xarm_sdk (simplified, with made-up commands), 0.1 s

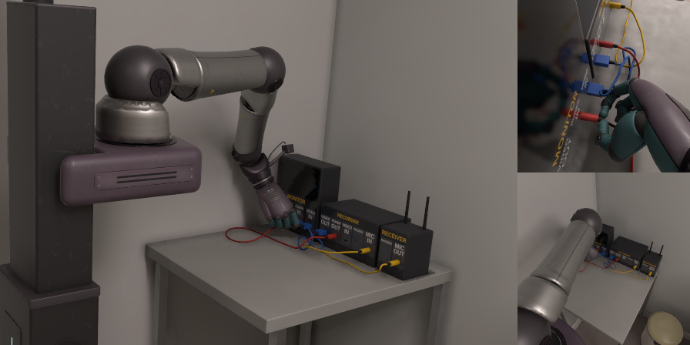R 649 254 30, 52 22 -82, -12 -94 -32, 0, tips 17 37 107, 22 53 108, 7 45 63, -10 43 56, -22 42 51. Base. Camera -483 -1042 556, 60 77 -22, 79 -60 7
arm.set_servo_cartesian([649.2, 253.6, 29.6, -158.6, -27.6, -17.7])
arm.set_gripper_position(0)
arm.move_thumb(16.6, 36.9, 106.7)
arm.move_index(21.6, 53.1, 108.5)
arm.move_middle(6.6, 45.3, 63.0)
arm.move_ring(-10.0, 43.3, 56.1)
arm.move_little(-21.9, 42.2, 50.8)
base.move(0.0, 0.0, 0.0)

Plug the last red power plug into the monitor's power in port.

arm.set_servo_cartesian([659.7, 254.1, 33.7, -158.4, -27.9, -17.4])
arm.set_gripper_position(1)
arm.move_thumb(18.6, 46.1, 101.5)
arm.move_index(20.7, 43.3, 102.6)
arm.move_middle(6.6, 45.3, 62.9)
arm.move_ring(-10.1, 43.5, 55.9)
arm.move_little(-21.6, 42.2, 50.8)
